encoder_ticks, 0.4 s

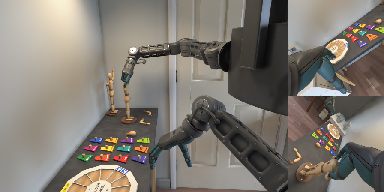R joints 63 102 -70 75 136 -73 -105, 396 -682 256, 28 -13 -95, 43 90 0, 29, tips 14 16 124, 14 74 124, 7 45 63, -10 43 55. L joints 40 32 -66 130 23 -87 53, 390 -2 135, 0 -3 -100, -90 43 -1, 96, tips 15 12 123, 21 -106 124, 4 -106 125, -13 -107 122. Torso joints 448. Camera 607 481 524, -26 -92 -28, -96 28 -5
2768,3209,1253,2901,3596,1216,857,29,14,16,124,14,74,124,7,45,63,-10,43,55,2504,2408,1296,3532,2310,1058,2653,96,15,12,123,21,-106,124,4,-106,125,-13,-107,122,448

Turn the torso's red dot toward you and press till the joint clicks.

2766,3200,1258,2893,3581,1205,859,14,17,34,121,17,58,122,7,45,63,-10,42,56,2505,2409,1297,3535,2312,1055,2653,96,15,12,123,21,-106,124,4,-106,125,-13,-107,122,447
